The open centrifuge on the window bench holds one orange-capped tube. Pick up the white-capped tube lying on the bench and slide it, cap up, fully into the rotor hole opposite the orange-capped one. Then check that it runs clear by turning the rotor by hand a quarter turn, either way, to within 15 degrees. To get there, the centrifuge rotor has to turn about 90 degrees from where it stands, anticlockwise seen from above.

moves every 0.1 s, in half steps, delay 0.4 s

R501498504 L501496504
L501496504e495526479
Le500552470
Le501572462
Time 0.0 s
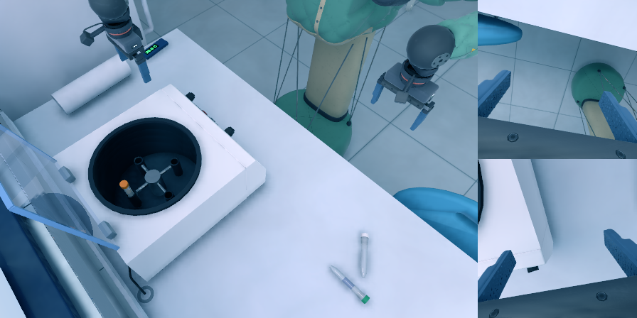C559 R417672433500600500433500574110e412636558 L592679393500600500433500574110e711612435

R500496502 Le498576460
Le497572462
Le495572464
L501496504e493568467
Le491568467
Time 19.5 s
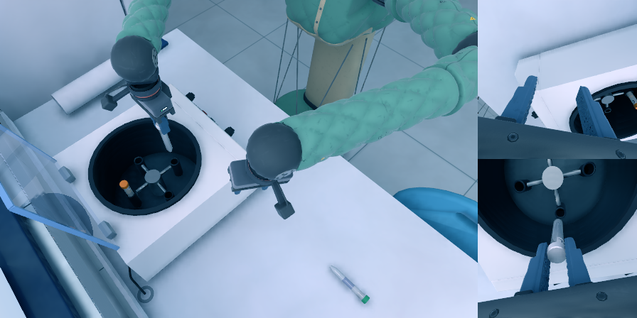C559 R443672378502600498432503574019e449634506 L497666334484597518403487480050e618623388

L496500488486518490500
L497498494491510493500
L500498498495504497500
hold
R501496504
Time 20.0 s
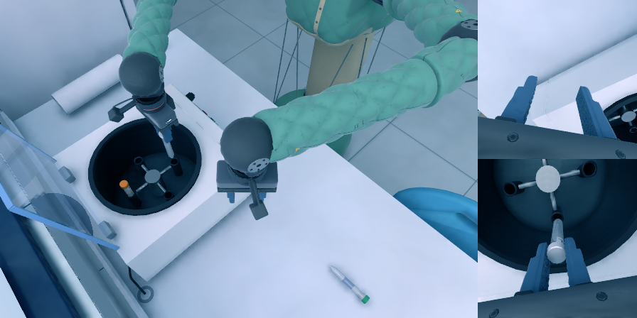C559 R443679379501600500433501574019e448638506 L495668328498600502400498502050e609619389

hold
R501504504
R501516506
R501528506
R501530504 L499496504
R501530504498500498500
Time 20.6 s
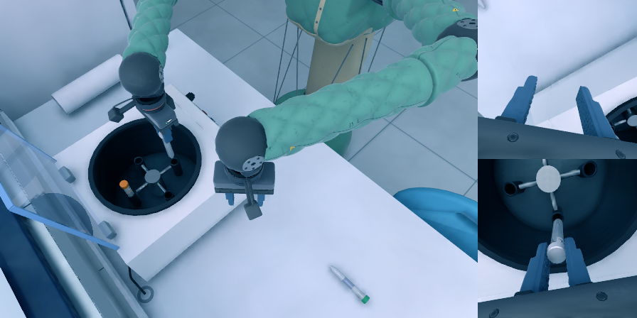C559 R443679378501600500433501574019e448638506 L495668327501600500400501505050e607618390

R503530504
R501534506
R503538504e521528475
R501540504 L503496504
R501538504
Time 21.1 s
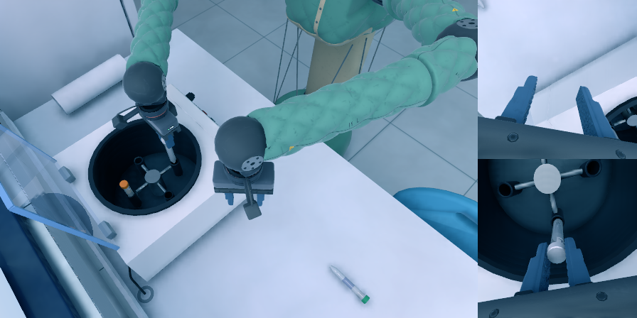C559 R443686378501600500432501574019e446643507 L495668327501600500400501505050e607618390

R501532504
R501524504
R501512504
R501504504
hold
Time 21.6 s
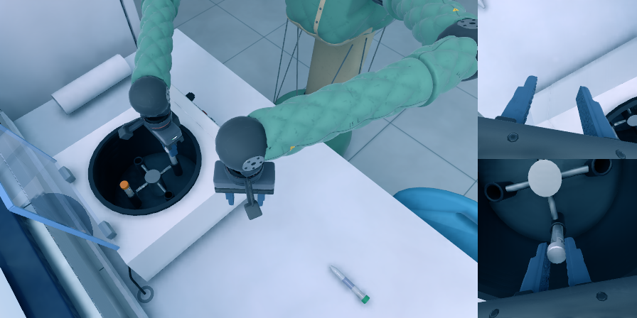C559 R443697379501600499433501574019e444648507 L495668327501600500400501505050e607618390

hold
R501506504500500500527 L498496502500500500510
L499496504
hold
hold
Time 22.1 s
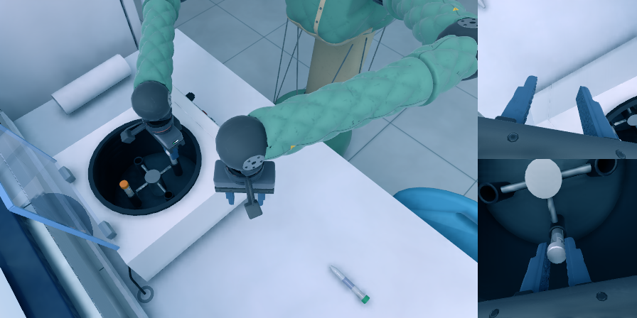C559 R443700379501600499433502574019e444650507 L495668327501600500400501505050e607619390

R503488506
R501460506
R499430506
R501408506e537462475
R505404509 L497496507
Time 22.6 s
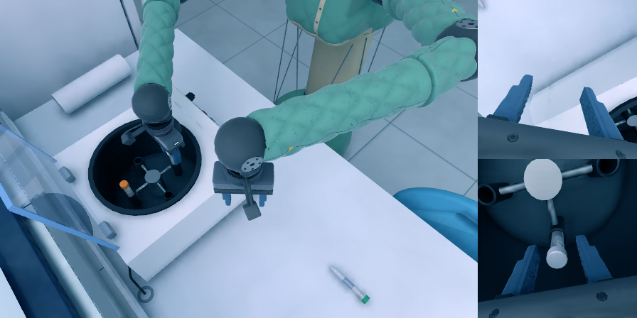C559 R443702378501600499433501574046e444650507 L495669327501600500400501505060e607619390

R514402524 L473500520
R522416543 L443502538e430508506
R527436565500500502500 L419504552e413506510
R536456580 L407504558e401510512
R543468587 L404506560e399514516
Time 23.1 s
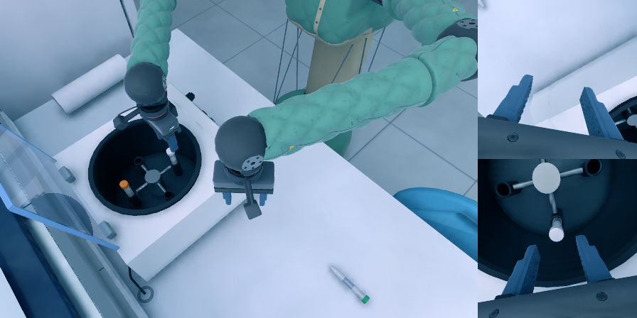C559 R444684379501600499432502574046e445641508 L495668328501600500400501505060e607619390

R549476586e464494544 L408506560e400514518
R551480590e466496545 L408506560e396516521
R549480588502500500500e470498543 L409506557e395520525
R547480586e473500540 L406506560e389524530
R544482583e477500536 L404506560e386524536
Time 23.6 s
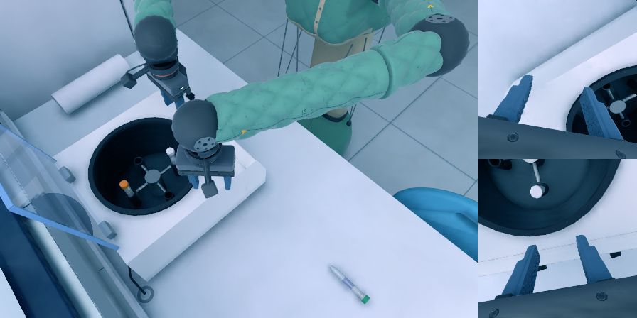C559 R452669396500600499432501574046e434632522 L474670339501600500400501505060e591617392

R534486568 L408514560e390530538
R528488553 L413528557500500502500e394538535
R516492528 L426548547e407550529
R507496509502500500500 L443568536e421556523
L463586525e437560515
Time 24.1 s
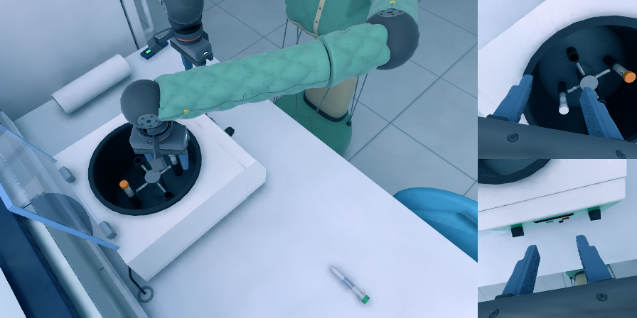C559 R464664418499600499433500574046e424628537 L449673354501600500400501505060e569618399

L482592515e454564507
L493596509e466568501
L499592506e470566500
L503576504e470556502
L503558504e470552504
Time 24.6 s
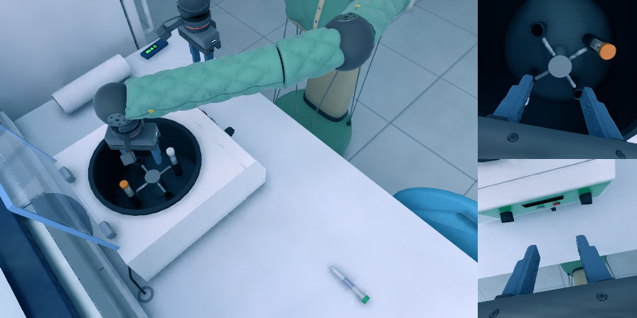C559 R467663424499600500433500574046e422627541 L430688365500600500400500505060e553626404

R499496504 L500526502
hold
L501494504
hold
hold
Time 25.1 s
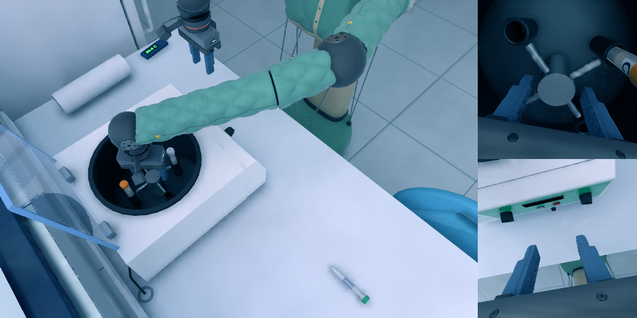C559 R467663424499600500433500574046e422627541 L429711366500600500400500505060e551635401

R501498504
R501500504
R500500502
hold
hold
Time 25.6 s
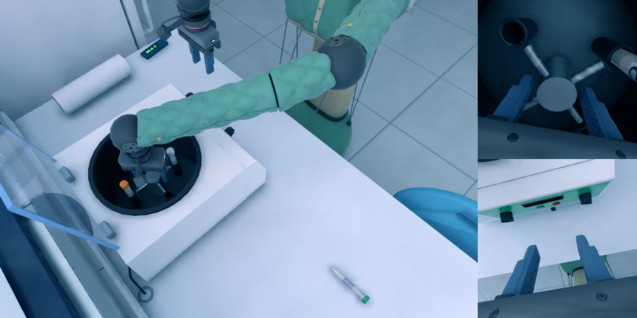C559 R467663424499600500433500574046e422627541 L429712366500600500400500505060e551637401

hold
L503496504500500500460
L503496504500500500460
L500496502500500500460
L500496502500500500460
L500496502500500500490
L500496502500500500490
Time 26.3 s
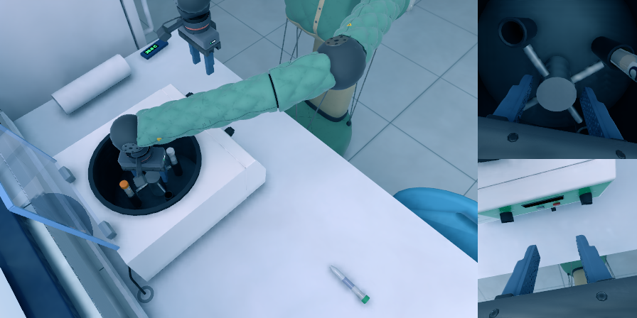C559 R467663424499600500433500574046e422627541 L429712366500600500400500505060e551637401

L500496502500490500490
L500496502500470500500
L500496502498452500500
L500496502498438500500e468510515
L500496502500426500500
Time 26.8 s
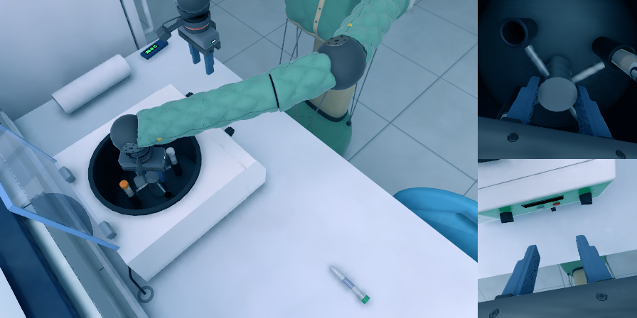C559 R467663424499600500433500574046e422627541 L429712366500600500400500505043e551637401

L498496502500416500500
R501498504 L500496502498410500500e470508516
L500496502498410500500
L500496502500416500500e466508517
L500496502500420500500
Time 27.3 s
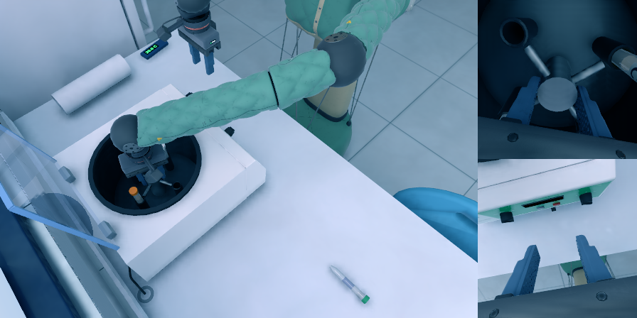C559 R467663424499600500433500574046e422627541 L429712366500600500412500452043e551635402

L500496502500432498500
L500496502500442498500
L500496502500462500500
L500496502500484500500
L500496502500496500500
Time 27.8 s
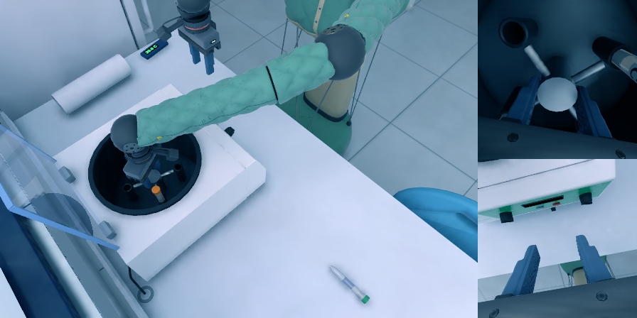C559 R467663424499600500433500574046e422628541 L429712366500600500472500404043e550631403

hold
R501496504
L501496504500502500523
hold
hold
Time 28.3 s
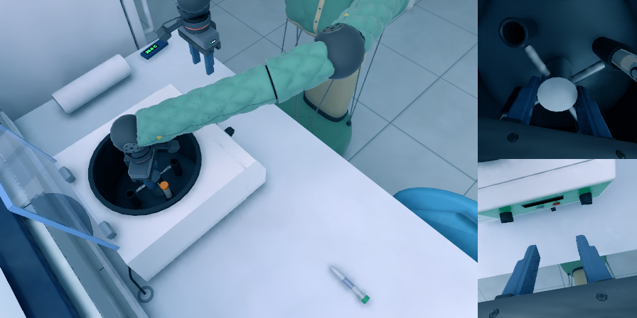C559 R467664424499600500433500574046e422628541 L429712366500600500495500400043e550631404

L501496504
L501494504
L501468504e474506516
L501436504
L501404504
L503394504e477482521
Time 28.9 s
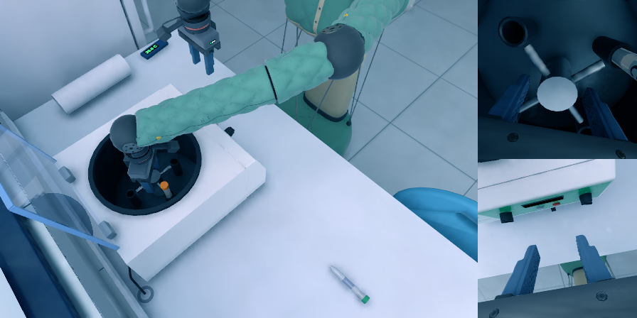C559 R467663424499600500433500574046e422627541 L429712366500600500494500400066e550631404

L513386504498504500500e484472518
L525390508500512500500e500470512
L548408511500522500500
L566428513500532498500
L577450513500536498500
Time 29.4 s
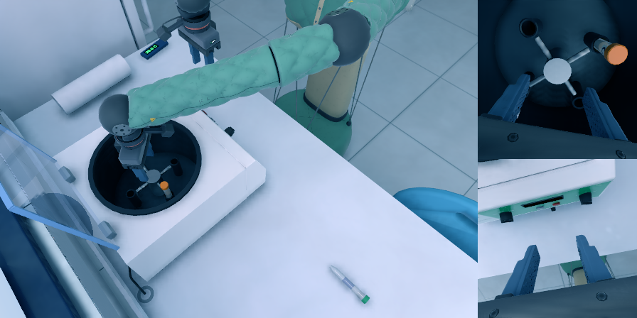C559 R467663424499600500433500574046e422627541 L429692366500600500494500400066e551622406

L577462515500538500500
L577468515500538500500e558492480
L575470516500536498500
L563474515500530498500
L548480513502524500500
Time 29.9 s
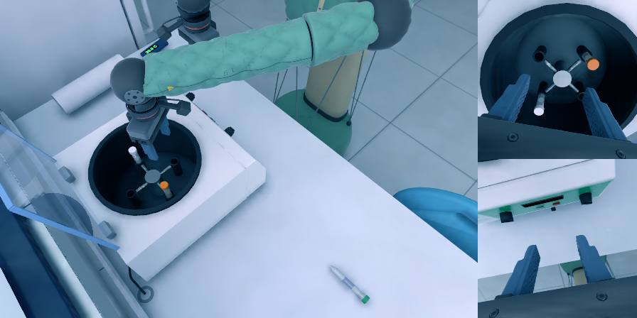C559 R467663424499600500433500574046e422628541 L445673369500600499469499405066e566610403

L529488508502514500500
hold
L501496504
hold
hold
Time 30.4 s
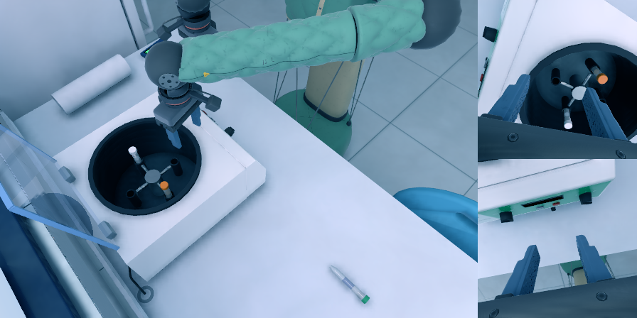C559 R467663424499600500433500574046e422628541 L461667371499600500444499417066e586606398

hold
hold
hold
L499496504
hold
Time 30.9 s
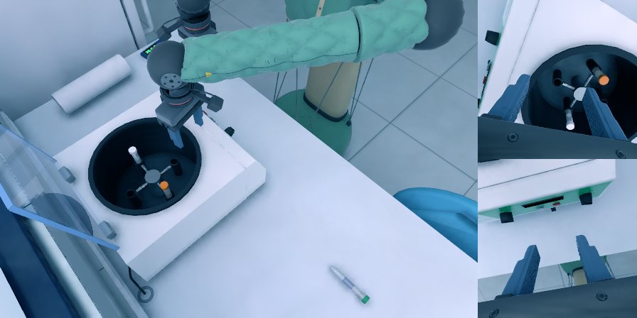C559 R467663424499600500432500574046e422628541 L461667371500600500444500417066e587606398

hold
hold
hold
hold
hold
hold
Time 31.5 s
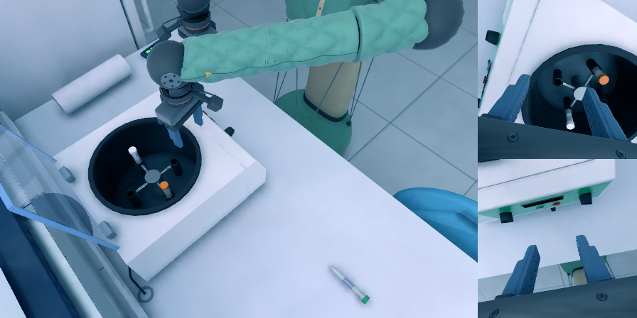C559 R467663424499600500433500574046e422628541 L461667372500600500444500417066e587606398

hold
hold
hold
hold
hold
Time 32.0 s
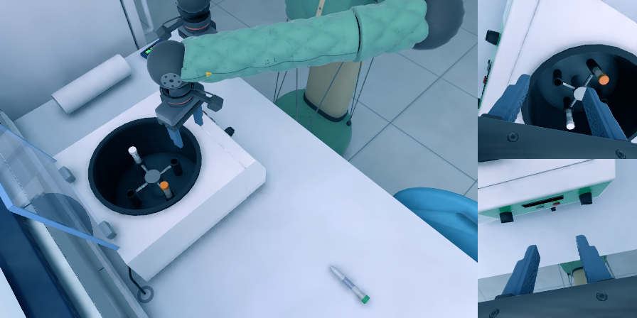C559 R467663424499600500433500574046e422628541 L461667372500600500444500417066e587606398

hold
hold
hold
hold
hold
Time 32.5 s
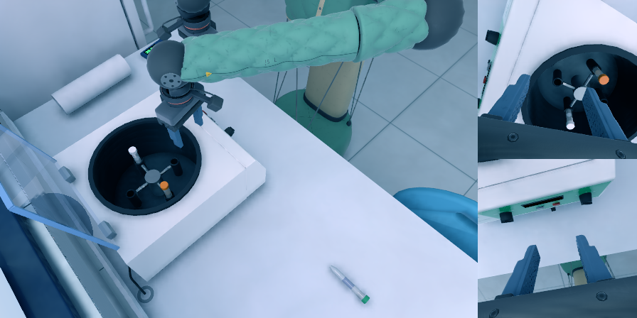C559 R467663424499600500433500574046e422628541 L461667372500600500444500417066e587606398

done
